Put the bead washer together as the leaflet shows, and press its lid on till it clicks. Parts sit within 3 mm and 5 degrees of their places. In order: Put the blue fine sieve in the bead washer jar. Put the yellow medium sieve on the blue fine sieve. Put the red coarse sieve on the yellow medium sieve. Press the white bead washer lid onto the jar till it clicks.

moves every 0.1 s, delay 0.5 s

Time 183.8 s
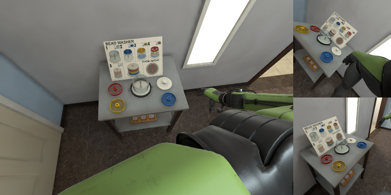C561 R583674340500600500457500590096t515488623i521606624m504606625r487607622e618568280

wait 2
Ri501500500r500489501
Ri502500500m501500500r500458494
Ri502500500m502500500r502437467
Rm502500500r503450448
Rr502478458
Rr501496479
Rr500499493
Rr500500495
B504500505
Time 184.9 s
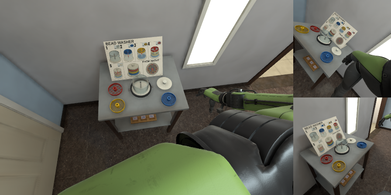C561 R583674340500600500457500590096t515488623i523605624m505606625r488562613e618568280

Rr500501498 B514500517
B528501534
R497500504 B541502549
B550503560
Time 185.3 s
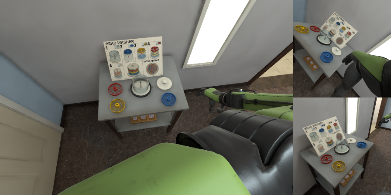C561 R583674340500600500457500590096t515488623i523606624m506606625r490540571e618568280

R496500505 B556503567
B558504570
B556504568
B550503560
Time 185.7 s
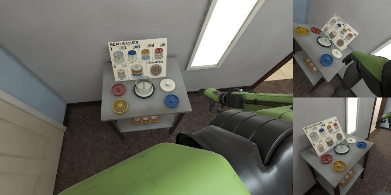C560 R583674341500600501457499590096t515488623i523606624m506606625r490540566e616569282

B542502548
B530501535
R501500497 B516501518
R502500495 B505500508
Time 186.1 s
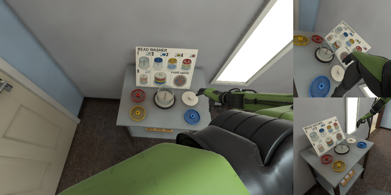C561 R583674340500600500457500590096t515488623i523606624m506606625r490540566e615568285

R503499494 B500500509
R502499497 B499500513
B499500510
hold
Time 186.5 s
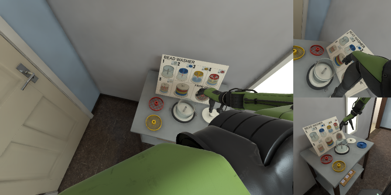C561 R583674340500600499457501590096t515488623i523606624m506606625r490540566e619568279

hold
hold
hold
R500502499
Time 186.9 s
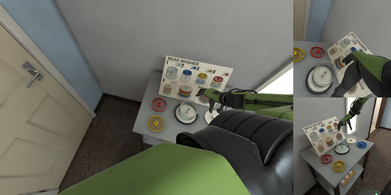C561 R583674341500600500457500590096t515488623i523606624m506606625r490540566e617568282

R499509501e500509500
R499516501e500516500
R500519501e500519501
R500515500e500515501
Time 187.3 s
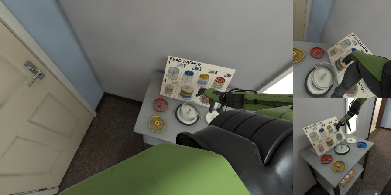C561 R583674340500600500457500590096t515488623i523606624m506606625r490540566e618568280

R500507500e500507501
hold
hold
hold
